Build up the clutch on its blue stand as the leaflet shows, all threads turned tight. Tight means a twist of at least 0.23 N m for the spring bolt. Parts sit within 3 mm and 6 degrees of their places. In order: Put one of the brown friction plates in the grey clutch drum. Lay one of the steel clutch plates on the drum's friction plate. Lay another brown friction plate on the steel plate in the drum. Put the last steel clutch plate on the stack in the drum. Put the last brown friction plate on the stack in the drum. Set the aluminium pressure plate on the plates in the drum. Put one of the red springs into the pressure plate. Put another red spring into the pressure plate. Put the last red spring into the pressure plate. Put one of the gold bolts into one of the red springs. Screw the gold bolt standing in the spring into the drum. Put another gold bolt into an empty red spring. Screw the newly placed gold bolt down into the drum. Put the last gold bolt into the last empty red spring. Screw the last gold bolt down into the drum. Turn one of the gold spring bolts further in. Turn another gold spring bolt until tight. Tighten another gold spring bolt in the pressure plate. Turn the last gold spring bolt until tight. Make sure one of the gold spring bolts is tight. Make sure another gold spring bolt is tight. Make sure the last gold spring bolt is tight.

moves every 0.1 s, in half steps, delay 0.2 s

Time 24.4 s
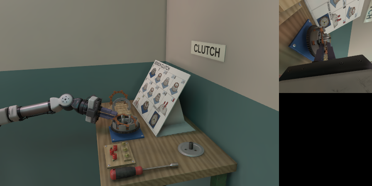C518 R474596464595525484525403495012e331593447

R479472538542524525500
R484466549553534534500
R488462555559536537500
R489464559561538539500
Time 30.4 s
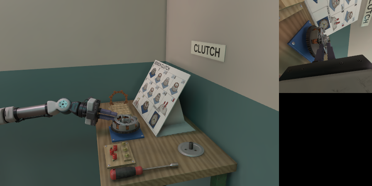C518 R475596463597521492521402497011e329591446

R482498503
R465494507502502502507
R456486523513506507500
R458480545529510512500
R464472569549518520500
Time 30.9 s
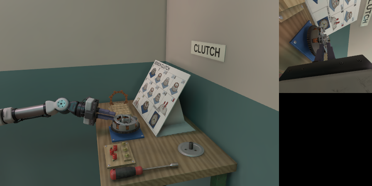C518 R473596463597521492521402497011e327592444

R467466590562524525500
R468462602570526528500
R469466608572528530500
R477476619574528530500
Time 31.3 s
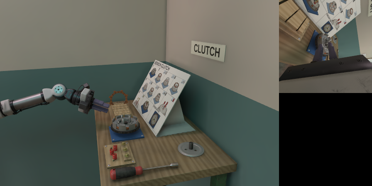C518 R463590477592537490531412463018e328587446

R484488629576528530500
R494500630572526528500
R498506624566524525500
R501510610558520523500
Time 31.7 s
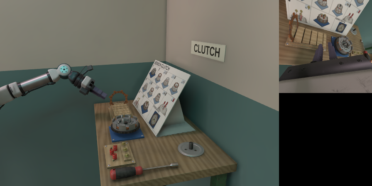C518 R459585498582557496534446423018e337574455

R501508594549518520500
R499506558529510512500
hold
hold
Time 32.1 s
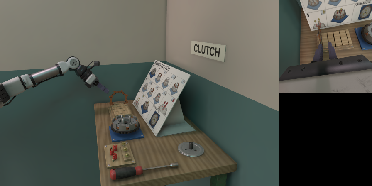C518 R458585524570570513523495403018e349567461

hold
hold
hold
R502502500
